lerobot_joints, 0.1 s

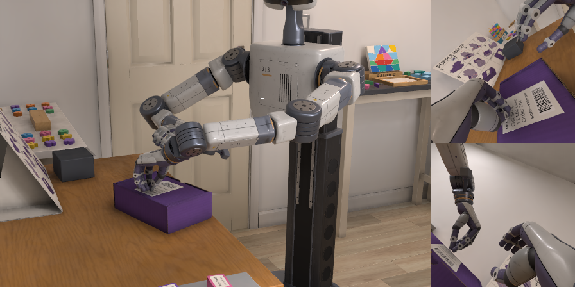R joints 51 39 -88 120 -54 -78 86, 567 -85 968, 94 -4 -34, 34 20 92, 41, tips 15 19 125, 21 75 125, 4 75 125, -12 76 122, -27 78 110. L joints 79 13 -78 42 124 -62 -69, 695 -1 916, 3 -26 -97, -11 96 -26, 0, tips 15 -45 123, 21 -54 126, 4 -51 124, -12 -50 122, -27 -52 109. Torso joints 650. Base. Camera 1712 1162 1493, -71 -64 -28, -67 74 0
{"right_j1.pos": 51.4, "right_j2.pos": 39.4, "right_j3.pos": -87.8, "right_j4.pos": 119.9, "right_j5.pos": -54.5, "right_j6.pos": -77.7, "right_j7.pos": 86.3, "right_grip.pos": 42, "right_thumb_x.pos": 14.9, "right_thumb_y.pos": 19.2, "right_thumb_z.pos": 124.5, "right_index_x.pos": 20.7, "right_index_y.pos": 75.2, "right_index_z.pos": 125.1, "right_middle_x.pos": 4.3, "right_middle_y.pos": 74.7, "right_middle_z.pos": 125.4, "right_ring_x.pos": -12.2, "right_ring_y.pos": 75.8, "right_ring_z.pos": 121.5, "right_little_x.pos": -27.2, "right_little_y.pos": 77.9, "right_little_z.pos": 109.6, "left_j1.pos": 79.3, "left_j2.pos": 13.1, "left_j3.pos": -78.4, "left_j4.pos": 41.7, "left_j5.pos": 123.6, "left_j6.pos": -62.4, "left_j7.pos": -69.0, "left_grip.pos": 0, "left_thumb_x.pos": 15.1, "left_thumb_y.pos": -44.7, "left_thumb_z.pos": 123.1, "left_index_x.pos": 21.1, "left_index_y.pos": -53.8, "left_index_z.pos": 125.9, "left_middle_x.pos": 4.0, "left_middle_y.pos": -50.9, "left_middle_z.pos": 124.4, "left_ring_x.pos": -12.1, "left_ring_y.pos": -49.6, "left_ring_z.pos": 121.9, "left_little_x.pos": -27.4, "left_little_y.pos": -51.6, "left_little_z.pos": 109.3, "t1.pos": 649.8, "forward.pos": 0.0, "left.pos": 0.0, "turn_left.pos": 0.0}

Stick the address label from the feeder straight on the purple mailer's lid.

{"right_j1.pos": 52.5, "right_j2.pos": 50.0, "right_j3.pos": -86.7, "right_j4.pos": 126.4, "right_j5.pos": -53.0, "right_j6.pos": -74.7, "right_j7.pos": 89.2, "right_grip.pos": 43, "right_thumb_x.pos": 15.1, "right_thumb_y.pos": 18.9, "right_thumb_z.pos": 124.6, "right_index_x.pos": 20.7, "right_index_y.pos": 75.3, "right_index_z.pos": 125.0, "right_middle_x.pos": 4.3, "right_middle_y.pos": 74.8, "right_middle_z.pos": 125.4, "right_ring_x.pos": -12.2, "right_ring_y.pos": 76.0, "right_ring_z.pos": 121.5, "right_little_x.pos": -27.2, "right_little_y.pos": 78.1, "right_little_z.pos": 109.6, "left_j1.pos": 78.4, "left_j2.pos": 12.1, "left_j3.pos": -78.3, "left_j4.pos": 39.3, "left_j5.pos": 123.7, "left_j6.pos": -62.6, "left_j7.pos": -70.9, "left_grip.pos": 0, "left_thumb_x.pos": 15.6, "left_thumb_y.pos": -48.0, "left_thumb_z.pos": 121.4, "left_index_x.pos": 20.9, "left_index_y.pos": -49.5, "left_index_z.pos": 124.5, "left_middle_x.pos": 4.1, "left_middle_y.pos": -50.9, "left_middle_z.pos": 124.9, "left_ring_x.pos": -12.1, "left_ring_y.pos": -50.5, "left_ring_z.pos": 122.0, "left_little_x.pos": -27.6, "left_little_y.pos": -52.8, "left_little_z.pos": 109.3, "t1.pos": 649.9, "forward.pos": 0.0, "left.pos": -0.1, "turn_left.pos": 0.0}
